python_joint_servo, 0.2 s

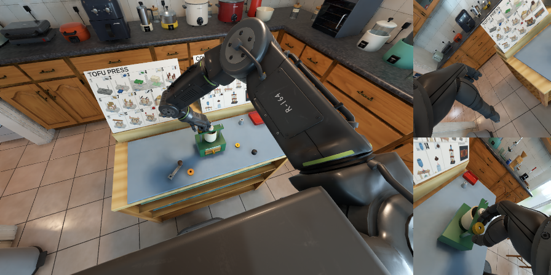R joints 107 -1 -142 80 110 -81 161, 515 -108 968, 0 0 -100, -10 -100 0, 30, tips 12 18 105, 20 60 106, 5 60 106, -8 33 55, -18 33 49. L joints 67 124 -58 122 106 -57 2, 326 490 1185, 0 0 -100, -100 0 0, 81, tips 13 10 103, 18 -89 104, 3 -89 105, -11 -90 102, -24 -88 86. Torso joints 804. Base. Head -17 54. Camera 123 -18 1464, 55 -17 -81, -29 -96 0
right.servo_j([1.876, -0.013, -2.475, 1.396, 1.918, -1.408, 2.804])
right.gripper.move(0.030)
right.move_thumb(0.012, 0.018, 0.105)
right.move_index(0.020, 0.060, 0.106)
right.move_middle(0.005, 0.060, 0.106)
right.move_ring(-0.008, 0.033, 0.055)
right.move_little(-0.018, 0.033, 0.049)
left.servo_j([1.172, 2.169, -1.019, 2.121, 1.854, -0.990, 0.028])
left.gripper.move(0.081)
left.move_thumb(0.013, 0.010, 0.103)
left.move_index(0.018, -0.089, 0.104)
left.move_middle(0.003, -0.089, 0.105)
left.move_ring(-0.011, -0.090, 0.102)
left.move_little(-0.024, -0.088, 0.086)
torso.move(0.804)
base.move(0.000, 0.000, 0.000)
head.move(-0.299, 0.949)

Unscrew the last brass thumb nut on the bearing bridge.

right.servo_j([1.875, -0.018, -2.478, 1.386, 1.930, -1.410, 2.803])
right.move_thumb(0.012, 0.019, 0.105)
right.move_middle(0.005, 0.061, 0.105)
right.move_little(-0.018, 0.034, 0.049)
left.servo_j([1.173, 2.168, -1.021, 2.118, 1.855, -0.990, 0.025])
